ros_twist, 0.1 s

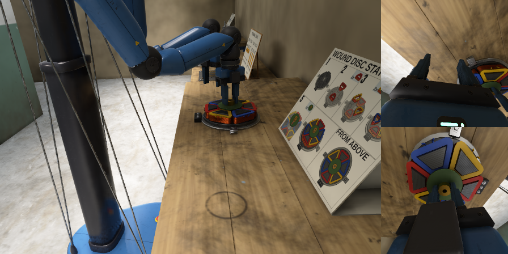R 427 133 73, 0 0 -100, -85 -53 0, 31. L 335 330 88, 0 0 -100, 81 -59 0, 66. Base. Camera 506 -865 420, -21 89 -41, 98 20 -6

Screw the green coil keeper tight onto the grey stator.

right_twist: {linear: {x: 0.003, y: -0.004, z: -0.001}, angular: {x: 0.00, y: 0.00, z: -2.15}}
right_gripper: {position: 0.021}
left_twist: {linear: {x: 0.000, y: 0.000, z: 0.000}, angular: {x: 0.00, y: 0.00, z: 0.00}}
left_gripper: {position: 0.066}
cmd_vel: {linear: {x: 0.000, y: 0.000}, angular: {z: 0.00}}
